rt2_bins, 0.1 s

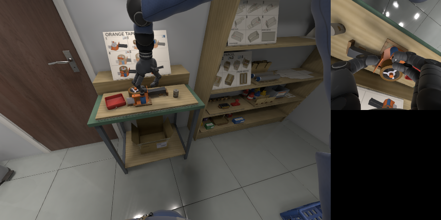R 702 124 125, 12 6 -99, -65 76 -3, 35, tips 0 -30 159, 15 28 160, -15 28 160. Base. Camera 139 1 451, 75 3 -66, 4 -100 0

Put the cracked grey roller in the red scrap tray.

0 130 117 127 124 118 164 196 128 129 128 128 128 128 128 128 128 128 128 128
